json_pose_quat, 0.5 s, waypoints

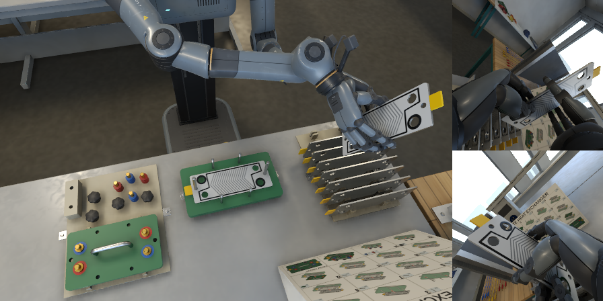R 671 330 311, 40 88 -27, 86 -46 -21, 84, tips 17 -3 124, 28 99 125, 6 95 125, -17 97 121. L 611 327 265, 97 -22 -10, -19 -96 22, 8, tips 17 -34 124, 25 -59 126, 6 -58 124, -14 -43 57. Base. Camera 942 -108 803, -50 14 -86, 24 97 2
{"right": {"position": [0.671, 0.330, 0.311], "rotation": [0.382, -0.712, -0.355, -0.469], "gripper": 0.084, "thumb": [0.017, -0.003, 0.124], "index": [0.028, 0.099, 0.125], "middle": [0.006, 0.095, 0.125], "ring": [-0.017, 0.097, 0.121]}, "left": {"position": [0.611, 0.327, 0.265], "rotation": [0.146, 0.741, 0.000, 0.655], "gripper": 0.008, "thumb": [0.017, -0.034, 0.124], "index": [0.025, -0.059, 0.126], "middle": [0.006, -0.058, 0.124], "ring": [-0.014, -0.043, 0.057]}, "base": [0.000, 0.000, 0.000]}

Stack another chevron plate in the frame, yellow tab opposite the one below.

{"right": {"position": [0.670, 0.330, 0.311], "gripper": 0.069, "thumb": [0.017, 0.011, 0.125], "index": [0.027, 0.091, 0.127], "middle": [0.006, 0.087, 0.124], "ring": [-0.017, 0.093, 0.122]}, "left": {"gripper": 0.018, "thumb": [0.017, -0.029, 0.124], "index": [0.025, -0.064, 0.125], "middle": [0.006, -0.062, 0.124], "ring": [-0.013, -0.041, 0.066]}}
